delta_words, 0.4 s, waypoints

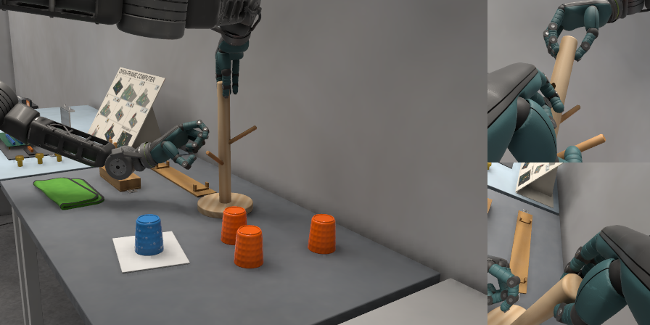R -41 164 1201, 0 100 1, -16 -1 99, 20, tips 15 29 124, 22 67 125, 4 63 124, -12 62 121. L -91 298 1169, 84 18 -51, -44 77 -46, 28, tips 16 -18 106, 16 -78 108, 6 -44 74, -10 -40 67. Base. Camera 1262, 1 27 96, 100 -2 0

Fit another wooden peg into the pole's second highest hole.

R left 1 down 2 tipaway 0 close 15t504522492i499481493m501494498r500501500 L left 60 up 53 away 5 tipnear 5 ccw 9 tipleft 8 close 1t500501500i500502499m500500500r500500501 B500500500
